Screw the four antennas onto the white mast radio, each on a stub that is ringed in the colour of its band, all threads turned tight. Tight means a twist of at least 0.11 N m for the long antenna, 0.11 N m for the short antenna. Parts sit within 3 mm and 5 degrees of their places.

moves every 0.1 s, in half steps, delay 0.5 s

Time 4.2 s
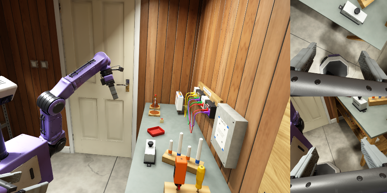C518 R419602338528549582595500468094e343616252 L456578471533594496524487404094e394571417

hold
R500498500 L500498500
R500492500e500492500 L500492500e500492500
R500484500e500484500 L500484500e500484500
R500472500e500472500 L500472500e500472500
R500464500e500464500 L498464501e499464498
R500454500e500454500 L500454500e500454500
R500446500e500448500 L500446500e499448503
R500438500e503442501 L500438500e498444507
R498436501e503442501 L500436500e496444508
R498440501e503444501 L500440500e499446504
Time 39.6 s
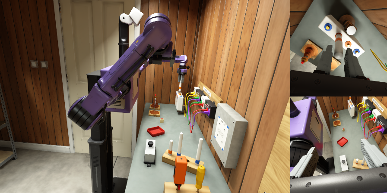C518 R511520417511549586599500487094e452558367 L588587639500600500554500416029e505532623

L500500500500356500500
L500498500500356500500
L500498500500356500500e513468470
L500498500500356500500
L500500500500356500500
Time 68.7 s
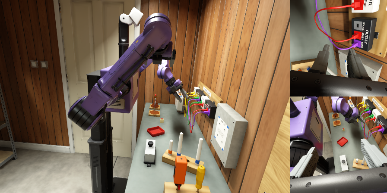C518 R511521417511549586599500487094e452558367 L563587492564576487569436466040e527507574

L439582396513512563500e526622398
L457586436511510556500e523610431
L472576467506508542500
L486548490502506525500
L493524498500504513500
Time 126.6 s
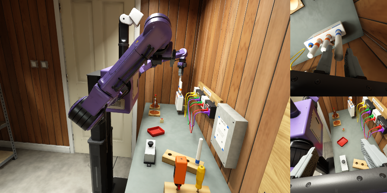C518 R511520417511549586599500487094e452558367 L589573651500600501557499582029e513538621

L500500500498356501500
L500500500498356501500e501490496
L498500501500356500500
L500498500500356500500
L500500500499380498500
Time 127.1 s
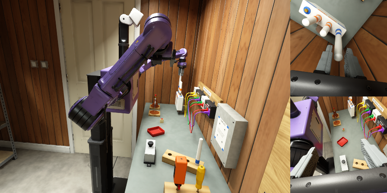C518 R511521417511549586599500487094e452558367 L589573651501600501457500590029e512536620

L500498500500424500500
hold
hold
L500500500500500500471
hold
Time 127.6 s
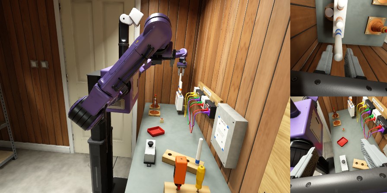C518 R512520417511549586599500487094e452558367 L589573651500600500400500508029e512534619

hold
hold
L498500501500526500500
L498500501500570500500
L498500501500612500500e500516506
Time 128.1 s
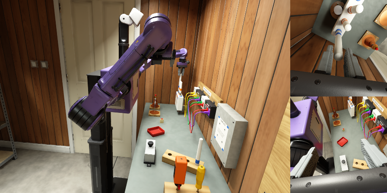C518 R511520417511549586599500487094e452558367 L589573651500600500403500475027e512532619

L498500501500634500500
L498500501500642500500
L498500501500642500500
L498500501500644500500
L498500501500644500500e501516504
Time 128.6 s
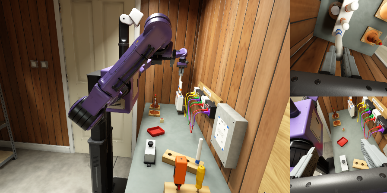C518 R512520417511549586599500487094e452558367 L589573651500600500400500497017e512533619

L498500501500644500500
L498500501502644499500
L498500501502644499500
L498500501502644499500
L498500501500644500500
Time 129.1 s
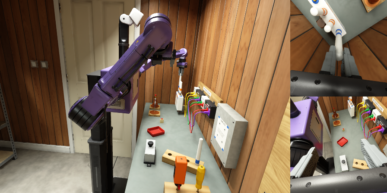C518 R512520417511549586599500487094e452558367 L589573651500600500445500584017e513535620

L498500501502644499500e499514504
L498500501502644499500
L498500501502644499500
L498500501502644499500
L498500501502644499500
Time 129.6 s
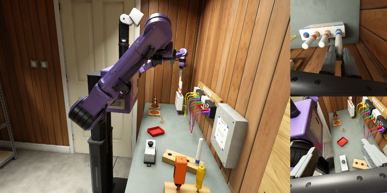C518 R512521417511549586599500487094e452558367 L589573651500600500536500593017e513538620

L498500501500646500500e503516501
L498500501500646500500
L498500501500644500500
L498500501502644499500
L498500501502644499500
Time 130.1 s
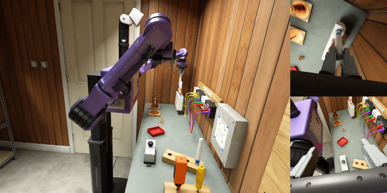C518 R512521417511549586599500487094e452558367 L589573651500600500600500506017e513540621

L498500501500644500500
L498500501500620500500
L498500501500574500500
hold
hold
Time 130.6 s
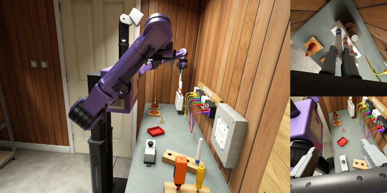C518 R512521417511549586599500487094e452558367 L589573651500600500555500416017e514542621

L498500501500502500500
hold
hold
L498500501500500500512
hold
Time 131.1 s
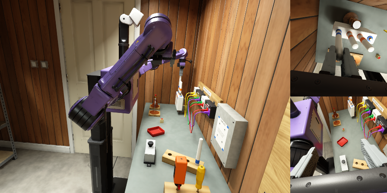C518 R512521417511549586599500487094e452558367 L589573651500600500494500400017e514543621

hold
hold
L502500499500492500500
L502500499500454500500
L500500500500408500500e500502500
L500500500500374500500
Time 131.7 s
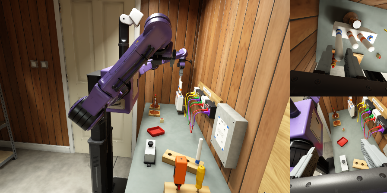C518 R512520417511549586599500487094e452558367 L588573651500600500493500400029e514543621

L500500500500360500500
L500500500500356500500
L500498500499356498500
L499498498499356498500
L500498500500356500500
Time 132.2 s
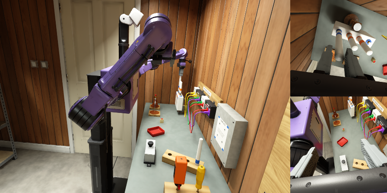C518 R512520417511549586599500487094e452558367 L589573651500600500515500401029e514543621

L500500500498356501500e501494497
L500500500498356501500
L500500500500356500500
L500500500500356500500
L500500500500356500500
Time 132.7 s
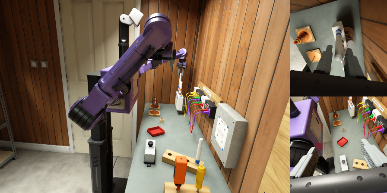C518 R512520417511549586599500487094e452558367 L589573651501600500592500462029e513541621

L497500499500356500500
L498500501500356500500e497494499
L500500500497356499500
L500500500497356499500
L500500500498356501500
